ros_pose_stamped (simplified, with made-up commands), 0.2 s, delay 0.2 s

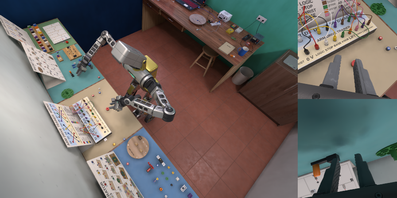R 441 -512 40, 76 -3 -65, 13 99 10, 28. L 401 108 233, 52 -53 -67, -71 -70 0, 24. Base. Camera 529 603 1245, -35 -31 -88, -76 65 8
right_pose: {position: {x: 0.4408, y: -0.5121, z: 0.0402}, orientation: {x: 0.081, y: 0.905, z: 0.021, w: 0.416}}
right_gripper: {position: 0.0277}
left_pose: {position: {x: 0.4007, y: 0.1075, z: 0.2335}, orientation: {x: 0.842, y: -0.354, z: 0.376, w: 0.158}}
left_gripper: {position: 0.0237}
base: {forward: 0.0000, left: 0.0000, turn_left: 0.000}

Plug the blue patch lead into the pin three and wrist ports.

right_pose: {position: {x: 0.3901, y: -0.6190, z: 0.0640}, orientation: {x: 0.127, y: 0.917, z: -0.041, w: 0.375}}
left_pose: {position: {x: 0.4010, y: 0.1076, z: 0.2331}, orientation: {x: 0.843, y: -0.357, z: 0.372, w: 0.156}}
base: {forward: 0.0000, left: -0.0002, turn_left: 0.000}
